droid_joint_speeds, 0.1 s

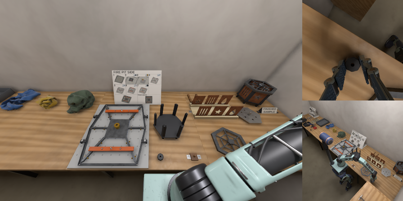R joints 69 51 -8 76 7 53 -124, 203 -579 880, 0 -1 -100, -72 69 -1, 34. Torso joints 370. Base. Camera 3 135 1512, 73 0 -69, 0 -100 0

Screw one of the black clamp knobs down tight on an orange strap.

[0.01, -0.13, 0.03, 0.05, -0.04, 0.07, -0.10, 0.82, 0.001, 0.000, 0.000, 0.00]
